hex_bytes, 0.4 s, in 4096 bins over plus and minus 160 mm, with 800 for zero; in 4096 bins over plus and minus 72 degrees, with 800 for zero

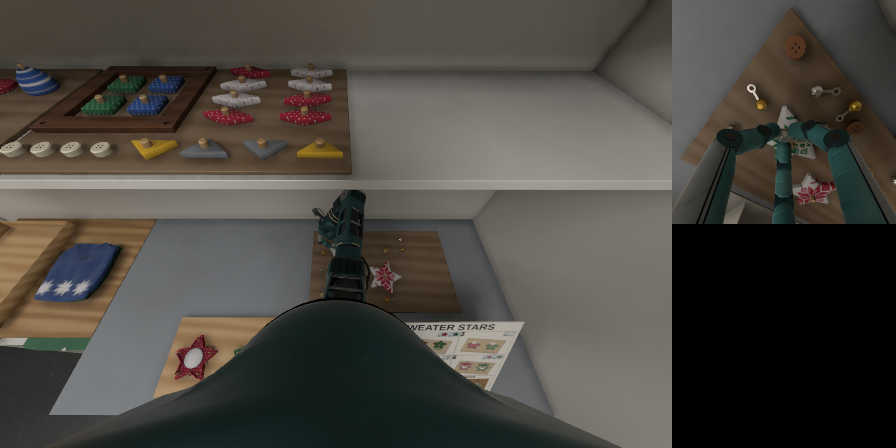R -9 763 426, 3 100 -7, 97 -1 23, 13, tips 0 -14 152, 13 8 152, -13 8 152. Base. Camera 832, 0 83 56, 100 0 0

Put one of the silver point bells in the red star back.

8772778A37B1814741FFF80080080080E807803800800800800800800
